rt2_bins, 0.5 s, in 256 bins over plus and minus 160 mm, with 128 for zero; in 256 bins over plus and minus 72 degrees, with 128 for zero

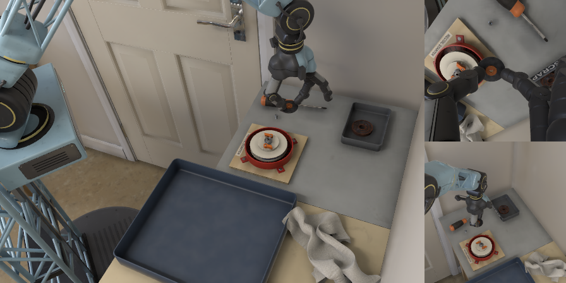R 728 -188 134, 0 0 -100, 99 -10 0, 25, tips 0 -29 176, 30 106 172, 0 19 179, -30 95 176. Base. Camera 276 -908 936, 19 65 -74, 90 -42 -14

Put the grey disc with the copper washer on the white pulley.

0 68 103 107 128 128 93 238 128 128 128 128 128 128 128 128 128 128 128 128 128 128 128
